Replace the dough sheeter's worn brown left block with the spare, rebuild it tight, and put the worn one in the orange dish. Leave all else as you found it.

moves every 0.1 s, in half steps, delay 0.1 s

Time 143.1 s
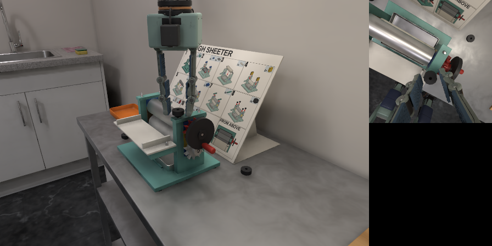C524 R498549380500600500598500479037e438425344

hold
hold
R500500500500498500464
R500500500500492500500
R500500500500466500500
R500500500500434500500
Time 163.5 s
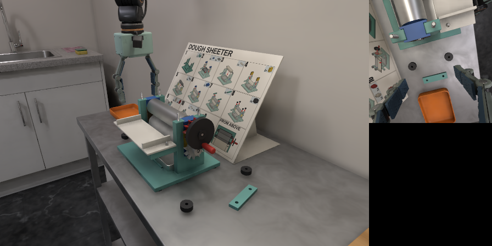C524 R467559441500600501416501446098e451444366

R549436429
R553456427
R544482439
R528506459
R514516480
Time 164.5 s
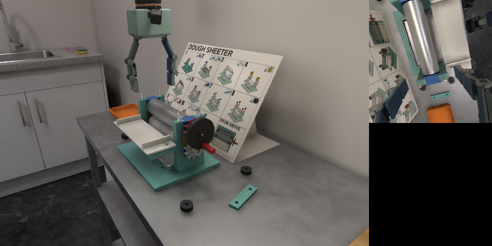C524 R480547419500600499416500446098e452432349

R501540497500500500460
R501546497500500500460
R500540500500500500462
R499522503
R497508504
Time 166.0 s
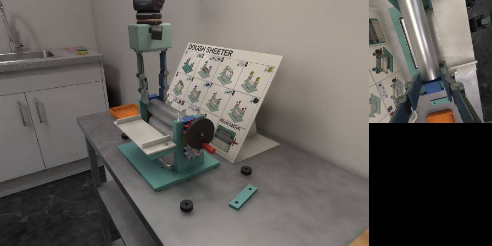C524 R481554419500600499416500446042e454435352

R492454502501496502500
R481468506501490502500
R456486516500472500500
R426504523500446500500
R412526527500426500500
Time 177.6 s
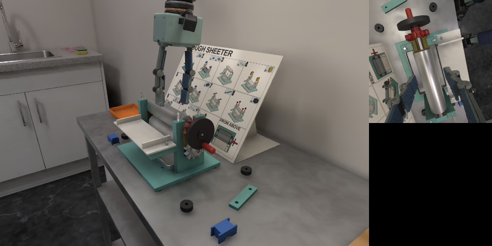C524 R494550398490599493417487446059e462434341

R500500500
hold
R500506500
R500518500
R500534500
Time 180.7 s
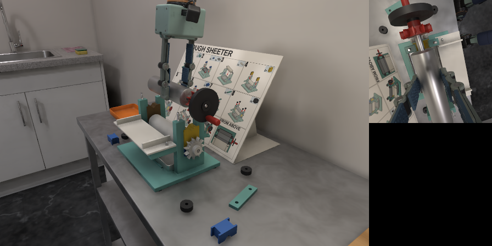C524 R499544396490599493417488446043e462432338

R581478445500512496500
R584492437498534488500
R583504431496550481500
R578516431499558478500
R576530432501562477500
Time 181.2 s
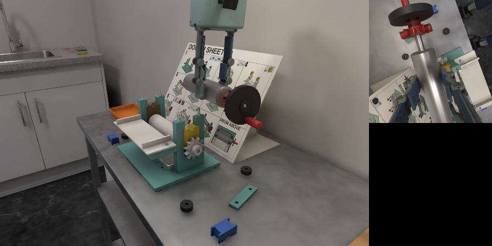C524 R518542381496600493406494466043e463432333

R575540437502560478500
R574548449503552480500
R573556459503536485500
R574566472502522492500
R575572490
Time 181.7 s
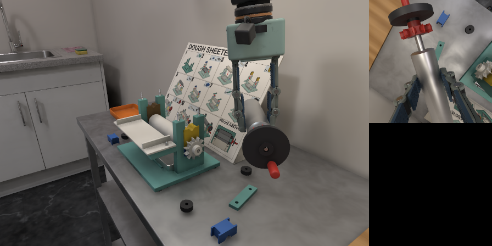C524 R539554365511599492402512516043e469435333

R568578507501502497500
R557582523
R541580528
R523574521
R510560513
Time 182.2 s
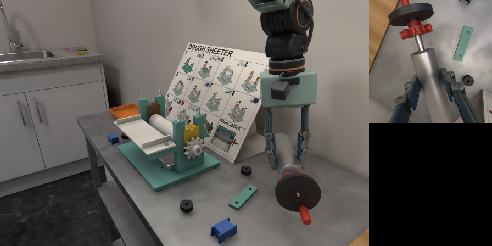C524 R556577366511599492403513521043e485455339

R504540507
R500518504
hold
hold
R498506501501500502516
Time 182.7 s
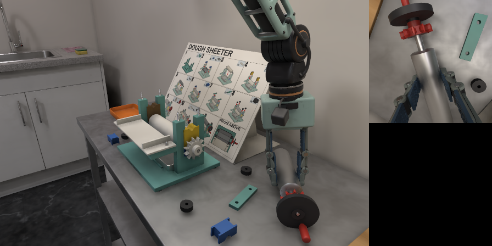C524 R557587367513599492403514520043e489462342

hold
hold
hold
R499490498
R500470500
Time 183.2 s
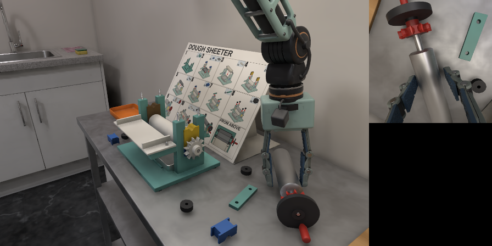C524 R557588368512599492403513520059e489462342

R498452501
R498444501
R489440509500502500500
R470442519502508499500
R448442534503514501500
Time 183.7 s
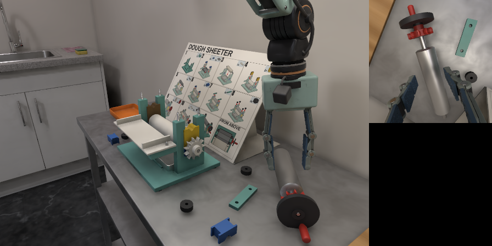C524 R556575368512599492403513521059e485455340

R435440544504520503500
R426442548505524504500
R425446549503524505500
R422450553503524505500
R420456554504524503500
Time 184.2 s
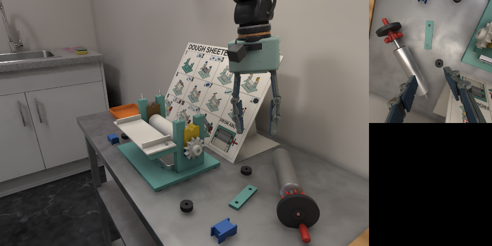C524 R539559380510599494409511539059e472442343

R416460554504524503500
R416462554503524505500
R415466557503524505500
R413470558505524504500
R413474558505524504500
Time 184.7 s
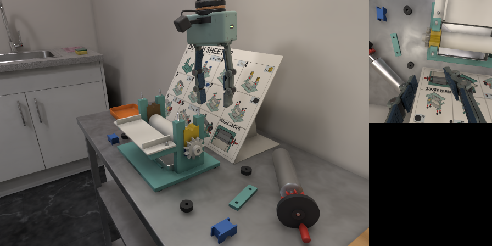C524 R517548396506600496420508560059e458434347

R414480555503524505500
R411486557503524505500
R410490560503524505500
R415498557502524503500
R422506553502522503500
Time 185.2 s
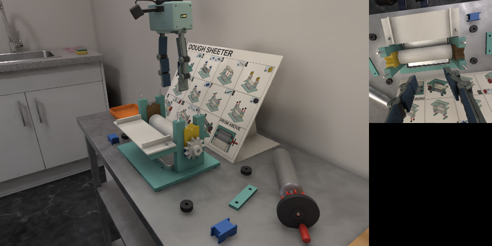C524 R492543413502600498436503577059e447431351

R433514544502516503500
R458518528
R477518515501502502500
hold
hold
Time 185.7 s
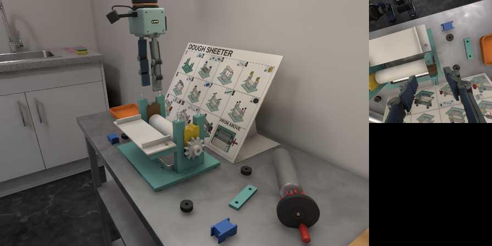C524 R478547423501600499446501584059e443432357

hold
hold
R500520500500500500480
R500540500
R500558500
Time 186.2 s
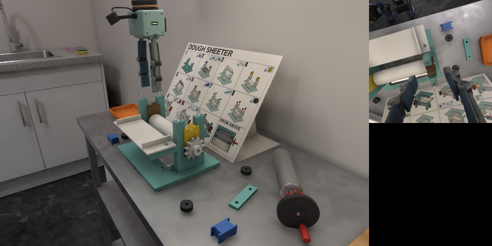C524 R478548424501600499446501584057e443433357

R500562500
R498554501503500501500
R498540501
R500522500
hold
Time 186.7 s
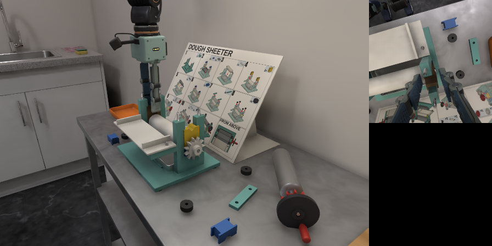C524 R478563424500600500446500584039e447438363

hold
hold
R500500500500500500462
hold
hold
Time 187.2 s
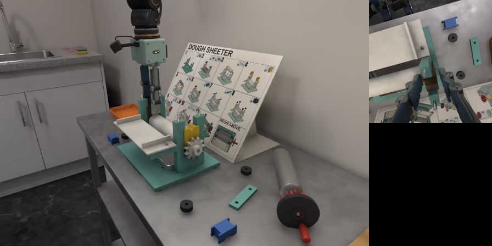C524 R478564424500600500446500584035e447438363

hold
hold
hold
hold
hold
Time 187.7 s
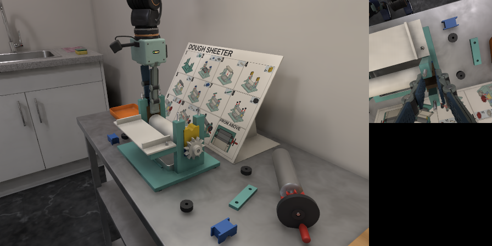C524 R478564424500600500446500584023e447438363

R500488500
R500470500
R500450500
R500440500
R500436500
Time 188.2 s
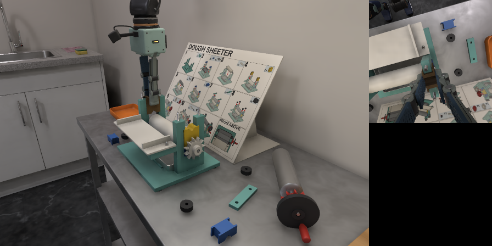C524 R478556424500600500446500584023e445436360

R500436500
R499438503
R498448505
R489468518
R474490540
